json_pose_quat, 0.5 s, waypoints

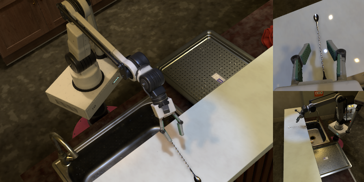R 784 -280 609, 53 -32 -78, -52 -86 0, 43. Camera 1257 -974 1941, -43 47 -77, 84 53 -14
{"arm": {"position": [0.784, -0.280, 0.609], "rotation": [0.087, 0.910, -0.253, 0.317], "gripper": 0.043}}

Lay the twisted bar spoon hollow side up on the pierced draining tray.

{"arm": {"position": [0.805, -0.290, 0.515], "gripper": 0.030}}
